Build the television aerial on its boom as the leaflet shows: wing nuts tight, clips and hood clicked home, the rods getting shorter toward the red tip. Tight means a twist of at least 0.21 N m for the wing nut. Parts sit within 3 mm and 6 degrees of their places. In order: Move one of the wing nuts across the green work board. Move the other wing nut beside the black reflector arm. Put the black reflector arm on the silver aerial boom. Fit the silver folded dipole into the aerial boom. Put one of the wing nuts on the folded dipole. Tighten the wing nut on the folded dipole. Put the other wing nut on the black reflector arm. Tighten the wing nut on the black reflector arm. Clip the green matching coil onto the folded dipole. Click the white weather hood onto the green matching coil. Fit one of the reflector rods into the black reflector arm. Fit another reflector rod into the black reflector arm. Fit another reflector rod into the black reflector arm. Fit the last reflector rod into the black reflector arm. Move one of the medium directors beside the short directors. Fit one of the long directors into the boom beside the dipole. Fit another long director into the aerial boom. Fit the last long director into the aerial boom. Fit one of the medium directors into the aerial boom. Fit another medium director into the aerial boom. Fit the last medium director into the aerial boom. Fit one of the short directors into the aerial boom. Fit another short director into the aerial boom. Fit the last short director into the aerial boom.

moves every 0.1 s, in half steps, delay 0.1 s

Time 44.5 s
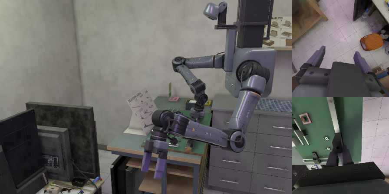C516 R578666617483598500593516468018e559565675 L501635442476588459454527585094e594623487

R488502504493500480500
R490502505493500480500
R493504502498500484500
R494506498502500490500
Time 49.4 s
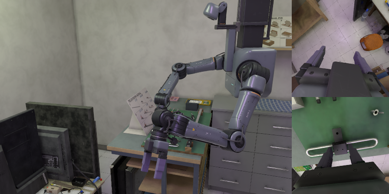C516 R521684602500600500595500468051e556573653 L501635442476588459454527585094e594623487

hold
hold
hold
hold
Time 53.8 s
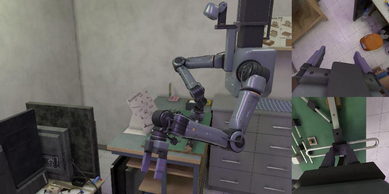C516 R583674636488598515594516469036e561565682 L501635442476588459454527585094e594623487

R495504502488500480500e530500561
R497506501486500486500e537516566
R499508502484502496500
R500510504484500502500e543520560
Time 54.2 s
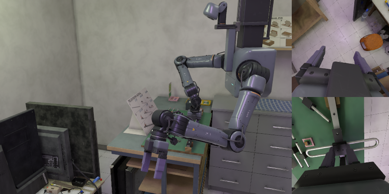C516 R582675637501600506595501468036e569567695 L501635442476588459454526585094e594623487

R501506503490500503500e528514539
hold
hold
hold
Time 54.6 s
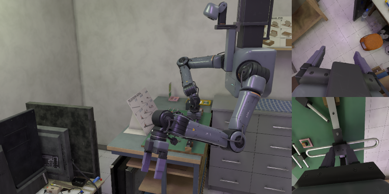C516 R582676637500600500595500468036e572569700 L501635442476588459454526585094e594624487

hold
R502502501
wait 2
R502502501498500499514
hold
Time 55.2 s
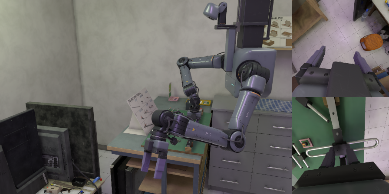C516 R582676637500600501595500468036e572569700 L501635442476588459454527585094e594624487

R502502501500500500500
hold
hold
hold
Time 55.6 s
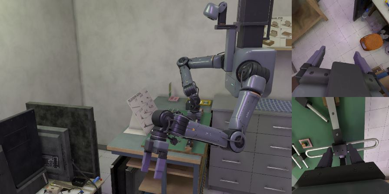C516 R582676637500600500595500468050e572569700 L501635442476588459454527585094e594624487

R500490500
R501470498
R499444497500498500500
R494420498500492500500
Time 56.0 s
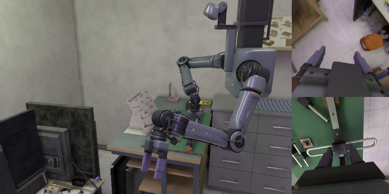C516 R582673637500600500595500468050e572567701 L501635442476588459454527585094e594624487

R486416492500474500491
R473428481500448500500
R464452471500430500483e483454476
R459476469500420500500e480470469
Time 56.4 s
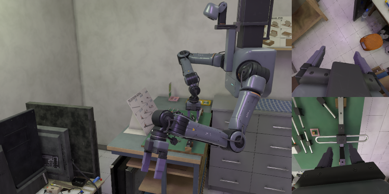C516 R579656635500600500599500489050e572555701 L501635442476588459454526585094e594624487

R459496469501418498485e478484468
R458510471501418498500e478496463
R460528471500420500493e477506461
R463548473499426502500e478520463
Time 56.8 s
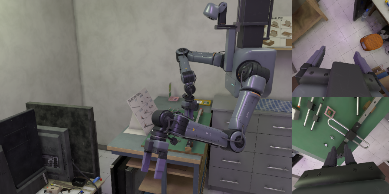C516 R570654628501600500587499549026e567551693 L501635442476588459454527585094e594624487

R473566481499444502500e481536467
R485580490500468500500
R493574495500486500500
R499554497
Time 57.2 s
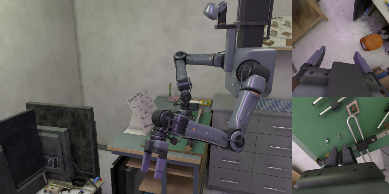C516 R564668624501600500559499580019e563558685 L501634442476588459454527585094e594623487

R500532500
R501514503
hold
R500500500
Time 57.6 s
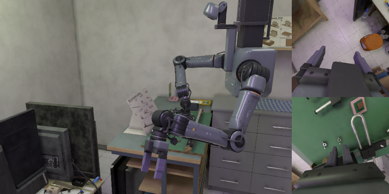C516 R564677624500600500558500581019e562564684 L501635442476588459454527585094e594623487

hold
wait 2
R489512506
R480526512
R483536511
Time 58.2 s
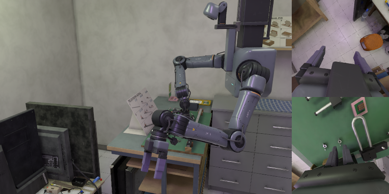C516 R562679625500600500558500581019e563565684 L501635442476588459454527585094e594623487

R491540507
R497532503
R499518502500500500481
R500508500
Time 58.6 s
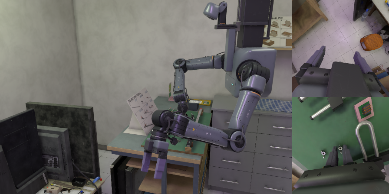C516 R560686626500600500558499581019e563570684 L501635442476588459454527585094e594623487

hold
hold
R500500500
hold
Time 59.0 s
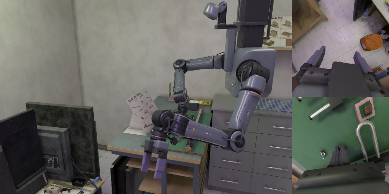C516 R560686626500600500558500581002e563571684 L501635442476588459454527585094e594623487

hold
hold
R500476500e498478506
R501452503500496500500e498460510
R508432512500478500500e503446519
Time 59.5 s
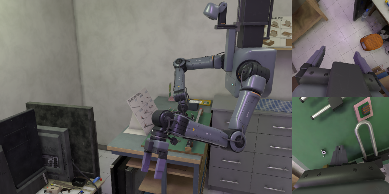C516 R560683626500600500558500582002e563569684 L501635442476588459454527585094e594623487

R519424523500456500500
R532446534500434500500e518458541
R540476541500418500500e525488551
R545492543501410498500e535516559
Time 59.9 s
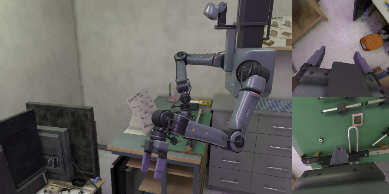C516 R565670632500600500521500598002e565558691 L501635442476588459454526585094e594624487

R545496545500408500500e538512558
R544498547500406500500e542512557
R542496546500406500500e551522561
R543496545500406500500e555520558
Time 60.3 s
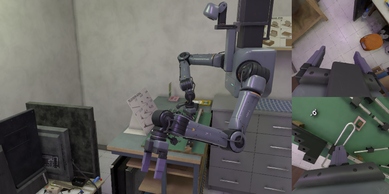C516 R576668643500600500445500583002e577561707 L501634442476588459454526585094e594624487

R543498545500408500500e558518555
R541498544500412500500e560516549
R537500538500422500500e553510540
R525512525501448498500e537518527
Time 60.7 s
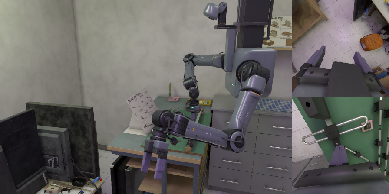C516 R584668652500600500408500538002e587564716 L501635442476588459454526585094e594624487

R512524513501472498500e523526513
R505520504500488500500e511518504
R502508501e504506501
Re502504501
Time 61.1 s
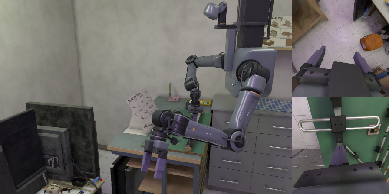C516 R587672654500600500402500519002e593568720 L501634442476588459454527585094e594623487

hold
hold
hold
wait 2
R497502481
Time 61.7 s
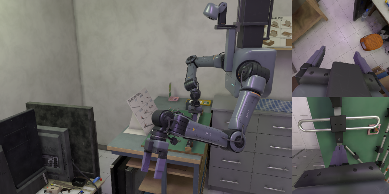C516 R587672654500600500402500519002e593569720 L501635442476588459454527585094e594624487

R494502466
R493504467
R496506483
R500506496
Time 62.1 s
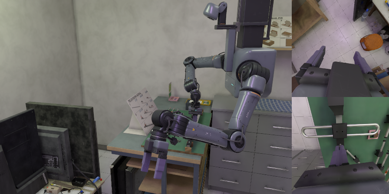C516 R586672648500600500402500519002e586571715 L501634442476588459454527585094e594624487

R500506500
R500510500
R500512500
hold
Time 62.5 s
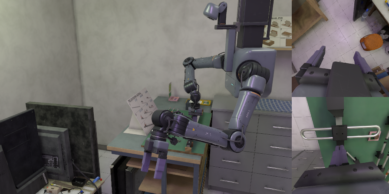C516 R586674648500600500402500519002e586571715 L501635442476588459454527585094e594624487

R500502500
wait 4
R498498499
hold
R498498499
hold
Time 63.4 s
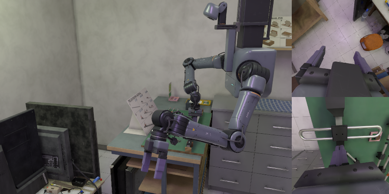C516 R586675648500600500402500519002e586572714 L501635442476588459454527585094e594624487

hold
R500498500500524500500
R500500500500552500500
R500500500500580500500e504504501
R500500500500602500500
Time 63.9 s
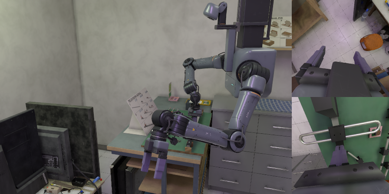C516 R586675648501600500407501538002e587573714 L501635442476588459454527585094e594624487

R500500500500610500500
R500500500502612501500
R500500500502614501500e503508503
R500500500500614500500
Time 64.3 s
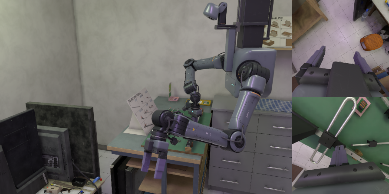C516 R586675648500600500475500597002e588575715 L501635442476588459454527585094e594624487

R500500500500614500500
R500500500500614500500e504504501
R500500500500612500500
R500500500500612500500
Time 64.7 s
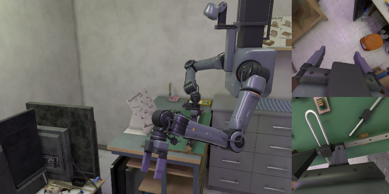C516 R586675648500600500549500587002e590576716 L501635442476588459454527585094e594624487

R500500500500614500500
R500500500500614500500e504506501
R500500500500614500500
R500500500500614500500
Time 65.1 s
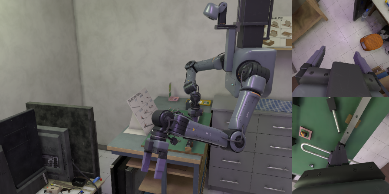C516 R586675648500600500598500519002e591578716 L501635442476588459454527585094e594624487

R500500500500614500500
R500500500500612500500e502502501
R500500500500612500500
R500500500500610500500
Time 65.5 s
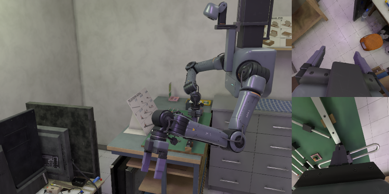C516 R586675648500600500571500429002e592580717 L501634442476588459454527585094e594623487

R500500500500590500500
R500500500500564500510
R500500500500534500507
R500500500500512500500
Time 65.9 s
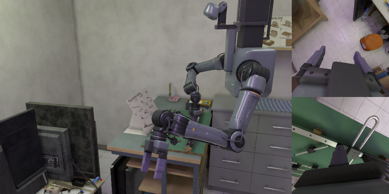C516 R586675648500600500521500402002e593582717 L501635442476588459454526585094e594623487

hold
hold
hold
R500498500
